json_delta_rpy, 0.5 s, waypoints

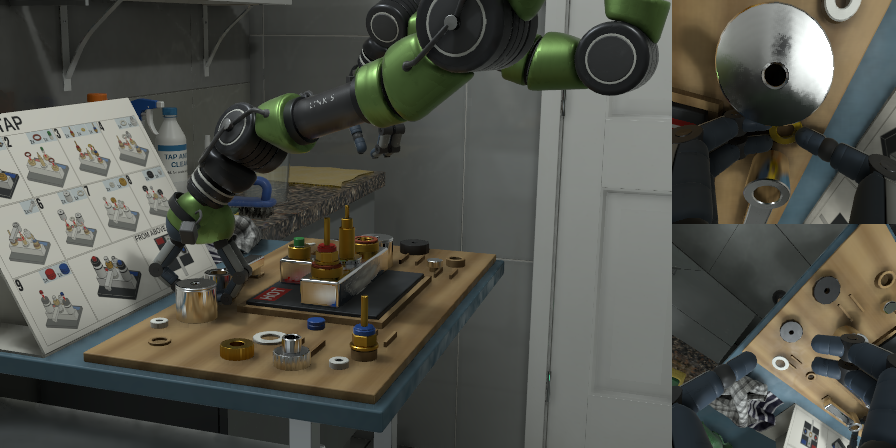R 547 -314 164, 0 0 -100, -75 66 0, 47, tips 0 -33 130, 12 32 130, -12 32 131. L 642 104 13, 0 0 -100, 98 20 0, 19, tips 0 19 128, 12 -17 131, -12 -17 131. Base. Camera 52 1174 379, 34 -92 -21, -94 -35 0

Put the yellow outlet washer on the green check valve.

{"right": {"position": {"x": 1.3, "y": -0.8, "z": -0.4}, "thumb": {"thumb_x": 0.0, "thumb_y": -0.5, "thumb_z": 0.4}, "index": {"index_x": 0.0, "index_y": 0.4, "index_z": 0.2}, "middle": {"middle_x": 0.0, "middle_y": 0.2, "middle_z": 0.3}}, "left": {"position": {"x": -15.2, "y": -16.4, "z": 40.0}, "rotation": {"roll": 0.0, "pitch": 0.4, "yaw": 0.9}, "grip": 0.03, "thumb": {"thumb_x": 0.0, "thumb_y": -5.0, "thumb_z": -2.0}, "index": {"index_x": 0.0, "index_y": 4.0, "index_z": -2.0}, "middle": {"middle_x": 0.0, "middle_y": 4.0, "middle_z": -2.0}}, "base": {"forward": 0.0, "left": 0.6, "turn_left": 0.0}}
